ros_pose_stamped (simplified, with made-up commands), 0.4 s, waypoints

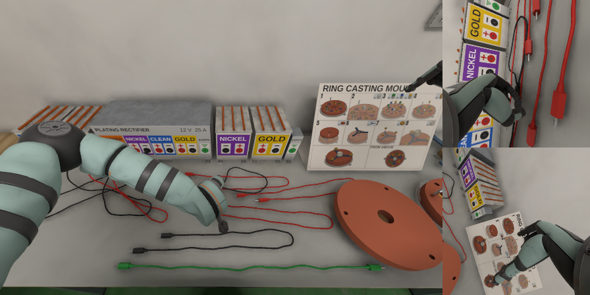R 469 -410 344, 11 -27 -96, 93 36 0, 61, tips 13 -11 103, 13 89 104, 5 37 63. L 468 41 13, 25 40 -88, -85 52 0, 0, tips 15 -31 89, 17 -40 90, 5 -37 57. Base. Head 0 34. Camera 182 -1 509, 70 0 -71, 0 -100 0
right_pose: {position: {x: 0.4693, y: -0.4097, z: 0.3438}, orientation: {x: 0.558, y: 0.816, z: -0.083, w: 0.123}}
right_gripper: {position: 0.0608}
right_thumb: {thumb_x: 0.0128, thumb_y: -0.0106, thumb_z: 0.1032}
right_index: {index_x: 0.0130, index_y: 0.0889, index_z: 0.1039}
right_middle: {middle_x: 0.0050, middle_y: 0.0368, middle_z: 0.0625}
left_pose: {position: {x: 0.4680, y: 0.0411, z: 0.0131}, orientation: {x: -0.476, y: 0.845, z: 0.116, w: 0.211}}
left_gripper: {position: 0.0000}
left_thumb: {thumb_x: 0.0148, thumb_y: -0.0312, thumb_z: 0.0889}
left_index: {index_x: 0.0168, index_y: -0.0399, index_z: 0.0896}
left_middle: {middle_x: 0.0054, middle_y: -0.0370, middle_z: 0.0567}
base: {forward: 0.0000, left: 0.0000, turn_left: 0.000}
head: {pan: 0.000, tilt: 0.600}

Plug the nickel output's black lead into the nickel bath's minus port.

right_pose: {position: {x: 0.4711, y: -0.4105, z: 0.3425}, orientation: {x: 0.558, y: 0.817, z: -0.083, w: 0.122}}
right_gripper: {position: 0.0605}
right_thumb: {thumb_x: 0.0126, thumb_y: -0.0103, thumb_z: 0.1033}
right_index: {index_x: 0.0134, index_y: 0.0890, index_z: 0.1042}
right_middle: {middle_x: 0.0048, middle_y: 0.0364, middle_z: 0.0632}
left_pose: {position: {x: 0.4669, y: 0.0413, z: 0.0067}, orientation: {x: -0.477, y: 0.845, z: 0.119, w: 0.210}}
left_thumb: {thumb_x: 0.0157, thumb_y: -0.0399, thumb_z: 0.0857}
left_index: {index_x: 0.0182, index_y: -0.0313, index_z: 0.0846}
left_middle: {middle_x: 0.0054, middle_y: -0.0370, middle_z: 0.0556}
base: {forward: 0.0000, left: -0.0001, turn_left: 0.000}
